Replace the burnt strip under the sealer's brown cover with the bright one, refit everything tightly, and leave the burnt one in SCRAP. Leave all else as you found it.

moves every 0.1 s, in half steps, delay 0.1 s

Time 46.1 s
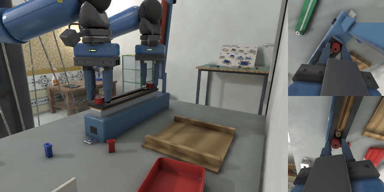C515 R474533362500600500597500475032e397488377 L506533409500600500597500475032e445481460

R500500500498612500500 L498498500500612500500
R500500500500612500500 L500500500500612500500
R500500502500612500500 L500500500500612500500
R500500500500612500500 L500500500500612500500
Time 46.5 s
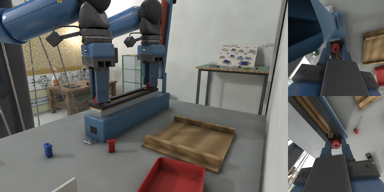C515 R474533362500600500543500410032e396488377 L506533409500600500543500410032e445481460

R500500500500612500500 L500500500500614500500
R498498500500614500500 L500500500500614500500
R498498500500612500500 L500500502500612500500
R500500500500612500500 L499500502500610500500
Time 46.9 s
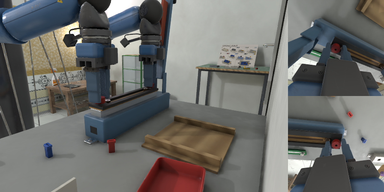C515 R474533362500600500459500409032e396488377 L506534409500600500459500409032e445481460

R500500500500612500500 L500498500500612500500
R500500500500612500500 L500500500500612500500
R500500500500612500500 L500500500500612500500
R500500500500606500500 L500500500500606500500
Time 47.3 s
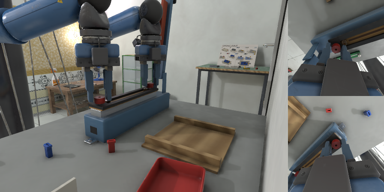C515 R474534362500600500404500472032e397488377 L506534410500600500404500472032e445481460

R500500500500564500500 L500498500500564500500
R500498500500522498500 L500500500502522500500
hold
hold
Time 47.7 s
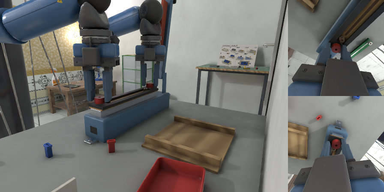C515 R474533362500600500401500512032e396488377 L506534409500600501401500512032e445481460

R500500500500498500489 L500498500500498500489
hold
hold
hold
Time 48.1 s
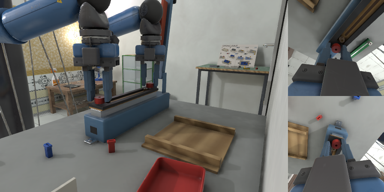C515 R474533362500600500401500511025e396488377 L506534409500600501401500511032e445481460

hold
hold
R500500500500492500496 L500500500500492500500
R500500500500454500500 L500500500500454500496
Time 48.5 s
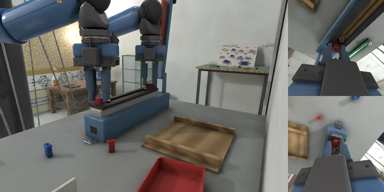C515 R474533362500600500400500510023e396488377 L506534409500600501401500510024e445481460

R500500500500414500500 L500500500500414498500
R500500500500396500500 L500500500500396498500
R500500500500392500500 L500500500500392500500
R500500500500390500500 L500500500500390500500
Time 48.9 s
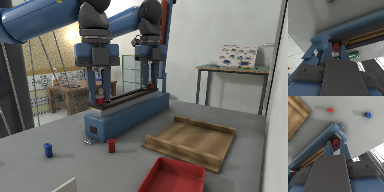C515 R474533362500600500415500448023e396488377 L506534409500600500415500448023e445481460

R500500500500390500500 L500500500500390500500
R500500500500392500500 L500500500500392500500
R500500500500392500500 L500500500500392500500
R500500500500390500500 L500500500500390500500
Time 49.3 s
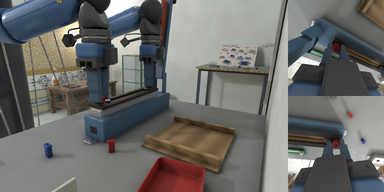C515 R474533362500600500472500404023e396488377 L506534409499600500472500404023e445481460

R500500500500390500500 L500498500500390500500
R500500500500392500500 L500498500500392500500
R500498500500392500500 L500498500500392500500
R500498500500392500500 L500498500500392500500
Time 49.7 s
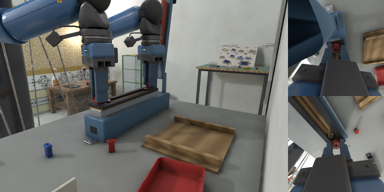C515 R474533362500600500561500421023e397488377 L506533409499600500561500421023e445481460

R500496500500392500500 L500496500500392500500
R500494500500390500500 L500494500502390500500
R500494500500398500500 L500494500502398500500
R500494500500438500500 L500492500500438498500
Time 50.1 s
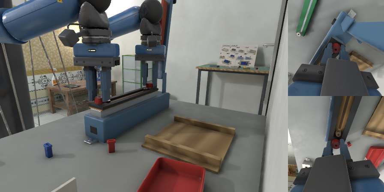C515 R474533362500600500600500492023e397488377 L506533409499600500600501492023e445481460

R500496500500480500500 L500494500500480498500
R498498500
L500494500500500500500
hold
hold
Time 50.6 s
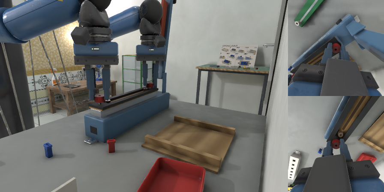C515 R474532362500600500600500510023e397488377 L506533409500600500600500510023e445481460

hold
hold
R498500500
hold
R499500502
hold
hold
L498498500
hold
hold
hold
L500498500500500500510
L500498500500500500508
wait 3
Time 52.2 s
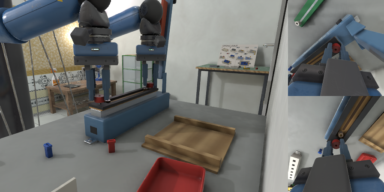C515 R474533362500600500600500510023e397488377 L506533409500600500600500510023e445481460

hold
L498500500500504500500
L498500500500538500500
L500496500500584500500
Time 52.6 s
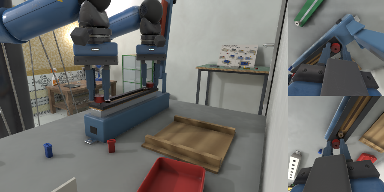C515 R474533362500600500600500510023e397488377 L506533409500600500600500508031e445481460

L500496500500608500500
L500500502500612500500
L500502502500612500500
L500500500500614500500
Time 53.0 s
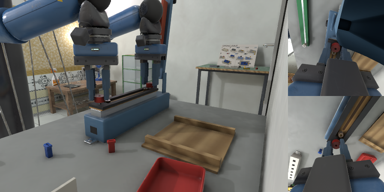C515 R474533362500600500600500510023e397488377 L506533409500600500579500439031e445481460

L500500500500614500500
L498502500500612500500
L498502500500612500500
L500500500500610500500
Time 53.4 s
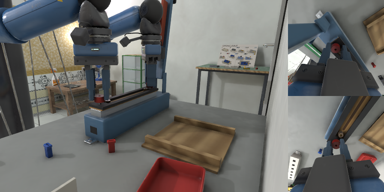C515 R474533362500600500600500510023e397488377 L506533409500600500504500400031e445481460

L500500500500574500500
L500500500500528500500
hold
L500498500500500500500
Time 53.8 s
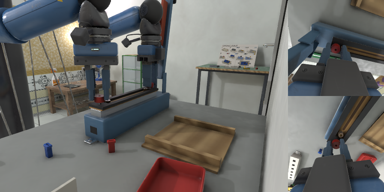C515 R474533362500600500600500510023e397488377 L506534409500600500451500413031e445481460

hold
L500498502500500500489
hold
hold
L498500500
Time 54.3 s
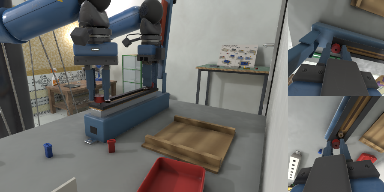C515 R474533362500600500600500510023e397488377 L506533409500600500451500413031e445481460

hold
hold
L498500500500496500500
L498500500500460500495
L498500500500416500500
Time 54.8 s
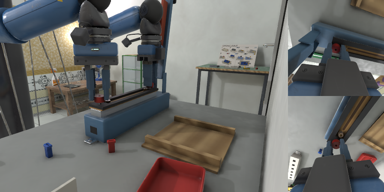C515 R474533362500600500600500510023e397488377 L506533409500600500452500412024e445481460

L498500500500394500500
L498500500500388500500
L500500500500386500500
L500500500500386500500
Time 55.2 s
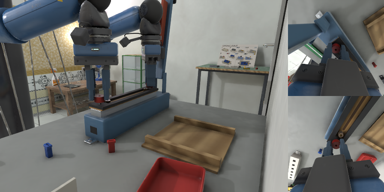C515 R474533362500600500600500510023e397488377 L506533409500600500524500403024e445481460

L500498500500386500500
L500498500500388500500
L500496498500388500500
L500494498500390500500
